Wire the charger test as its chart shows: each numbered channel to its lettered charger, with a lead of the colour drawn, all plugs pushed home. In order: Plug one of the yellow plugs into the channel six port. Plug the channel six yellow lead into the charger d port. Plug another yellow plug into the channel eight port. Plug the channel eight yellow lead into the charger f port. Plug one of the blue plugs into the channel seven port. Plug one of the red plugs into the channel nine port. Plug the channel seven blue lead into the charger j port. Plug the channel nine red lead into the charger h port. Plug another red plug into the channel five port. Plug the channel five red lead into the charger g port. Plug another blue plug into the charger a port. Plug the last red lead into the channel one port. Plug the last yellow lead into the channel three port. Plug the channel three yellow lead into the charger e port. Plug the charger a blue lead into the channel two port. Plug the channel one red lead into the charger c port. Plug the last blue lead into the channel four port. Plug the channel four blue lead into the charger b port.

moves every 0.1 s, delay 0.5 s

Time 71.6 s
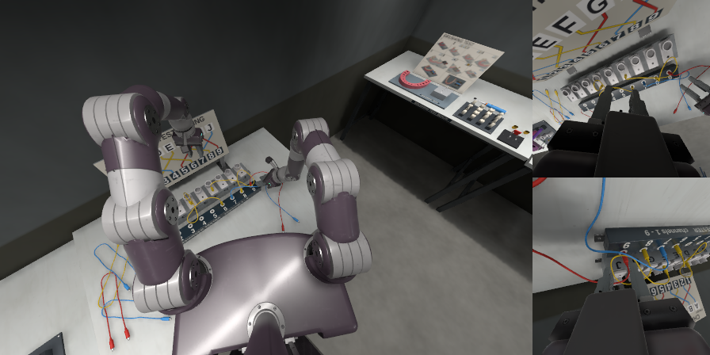C558 R494699370437574525442478421032e533589342 L431649375490599506599510495032e443554313

R524495496484530505500 L548519506516526503500
R522495496486529506500 L546519500514526500500
R521496497488528506500 L544517497512525497500
R520496497489526505500 L541517493510523496500
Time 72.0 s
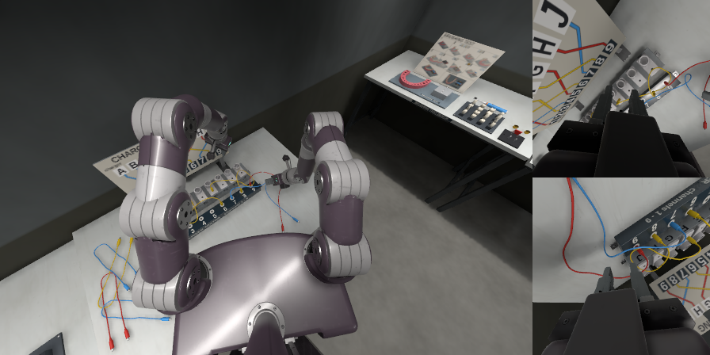C558 R507696369446577533417456466032e539583340 L453659386482593532586531460032e457558316

R519496497489526505500 L540517490509523495500
R520496496489529507500 L544519487507525493500
R523495496489532508500e511493501 L546522483504528491500
R524495497489533508500 L547522478501529490500
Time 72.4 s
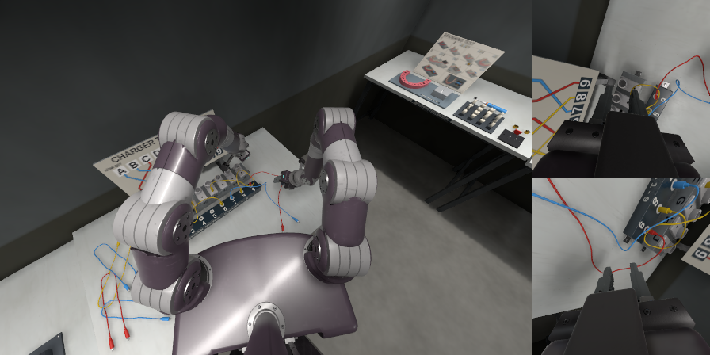C558 R517694367454580538418446515032e544579339 L473667388498583555566543438032e463567311

R524496496489533509500 L546521475498529491500e500527501
R523495496490533509500e506496498 L544521472495528491500e506515516
R523495496491534509500e508493494 L541520469493527492500e509511522
R524495495492534509500e508494493 L537520465491527493500e511513522
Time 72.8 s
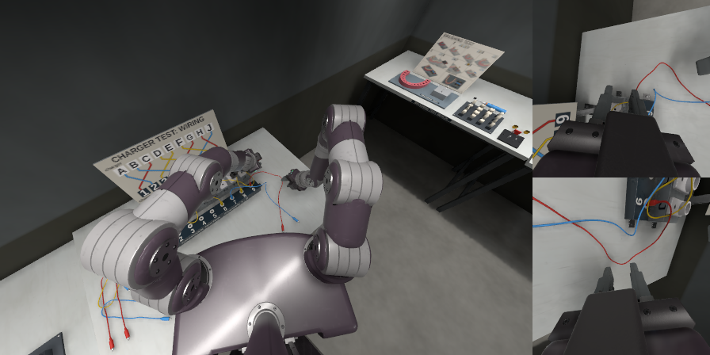C558 R527692366463583543441444558032e549576339 L493677383527577558543545421032e462585300

R524494495493534509500e508493494 L534519461489527495500
R524494496494534510500e508494496 L529518456488527496500
R524495496494534510500e508494496 L525518451488526497500
R524495496495534509500e508494495 L522518448488526499500
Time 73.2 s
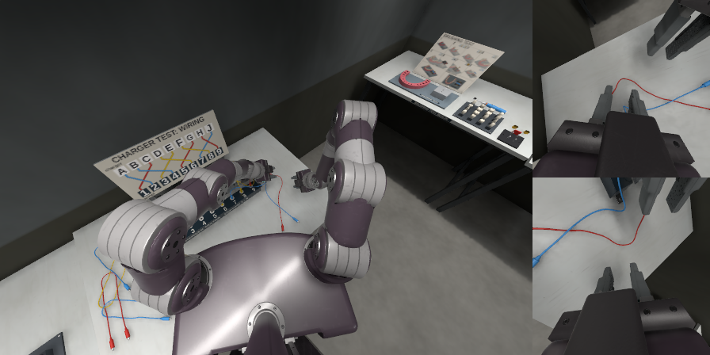C558 R538691365473585546488450586032e553573337 L513687371556575535511535407032e465594304

R525494495496534509500e507494495 L519519446488526500500
R525494495497535510500e509495496 L517524447488525501500
R526494495498535510500 L514528453489523501500
R526495495499535509500 L508528471493514500500
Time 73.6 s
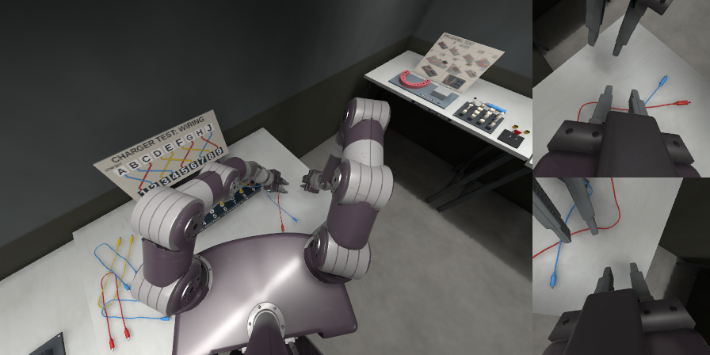C558 R549689363485586548541461583032e557570334 L527696352566575496474519405032e471601311

R527494495500535509500 L502525489497506500500
R527493495500535509500 L499514497
R528493494501534508500
R531493493502535508500
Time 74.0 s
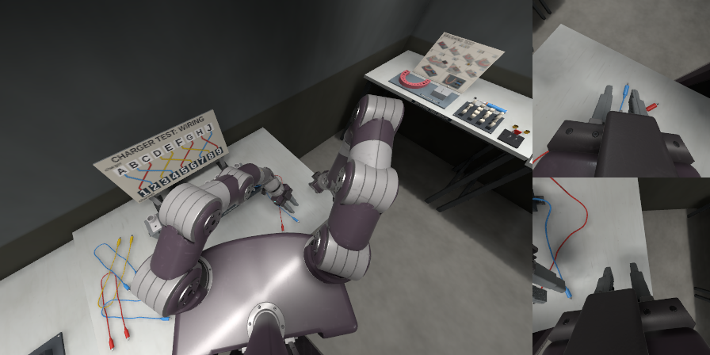C558 R561687361497587549583475550032e562567332 L535707330556572459440502420032e480613313

R532493493503534508500
R529493494503529506500
R524494495502523504500
R513496497501513502500
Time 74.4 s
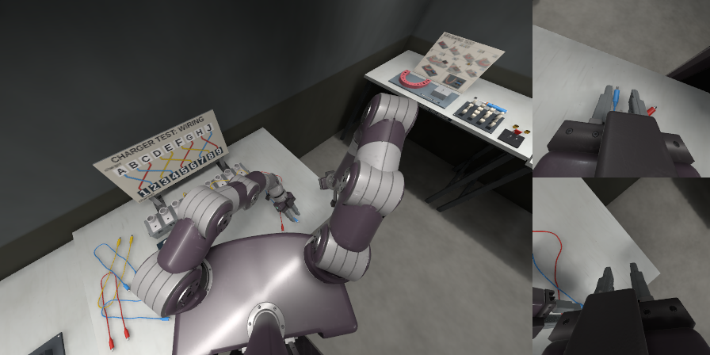C558 R573684359511588547599488499032e566564329 L535714327554571454436499423032e481621314

hold
hold
hold
hold
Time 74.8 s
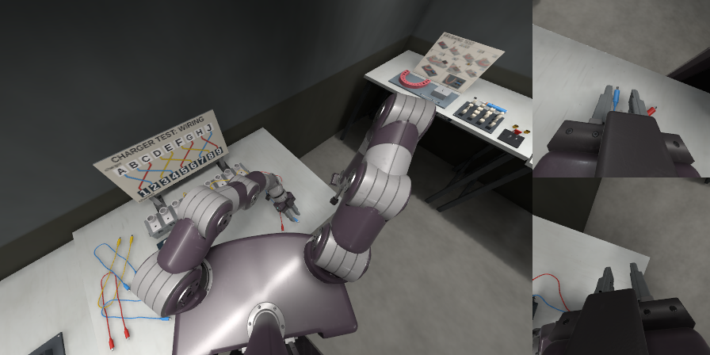C558 R586682357522587543589500455032e570562325 L535714327554571454436500423032e481621314

hold
L499499498
R498499498
hold
L499498499
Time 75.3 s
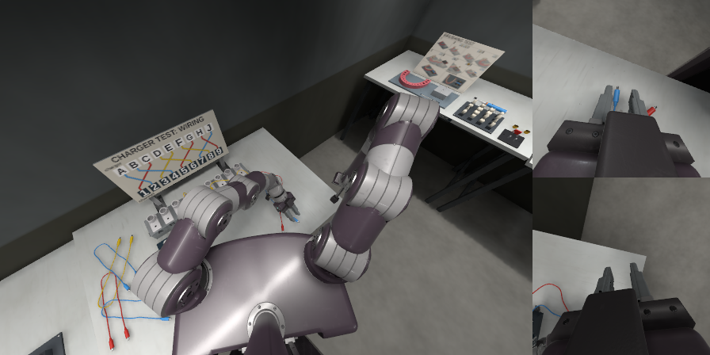C558 R587682356523587543588500452032e570562325 L535714327554571455436500423032e481621314

hold
L499499499
L500504500
L501511502501499499500
L502516502
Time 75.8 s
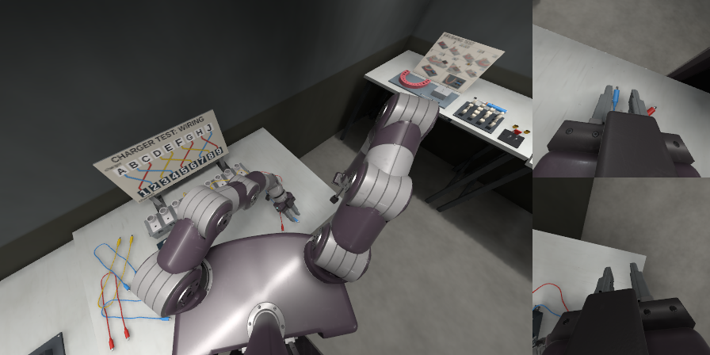C558 R587682356523587543588500452032e570562325 L535714327554571455436500423032e481621314

L501516502
L500513500500499500500
L500508500
L499504499
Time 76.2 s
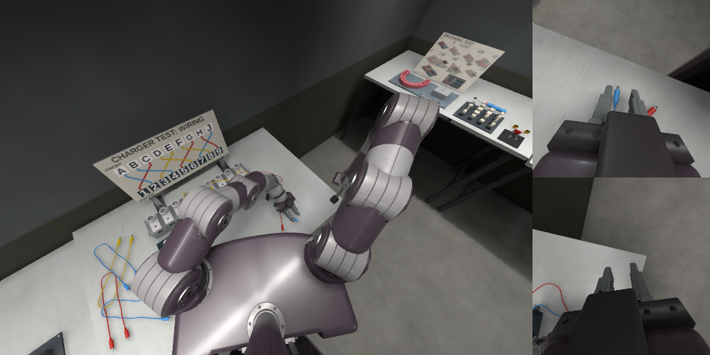C558 R587682356523587543588500452032e570562325 L535716327555571455436500423032e481623314

L499502499
L499501499
hold
L499500499500500500468
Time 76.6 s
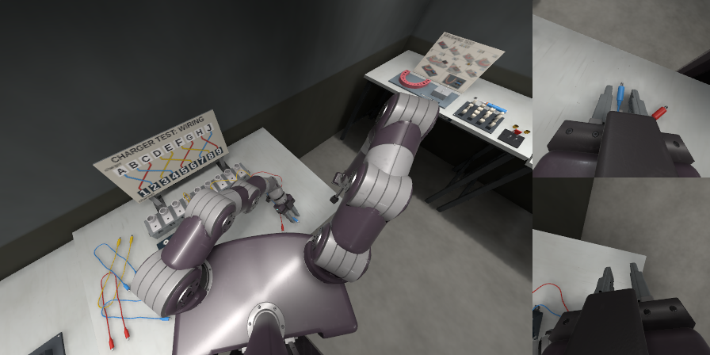C558 R587682356523587543588500452032e570562325 L536722328555570455437500422032e481630314

hold
L500500499501500500500
hold
hold
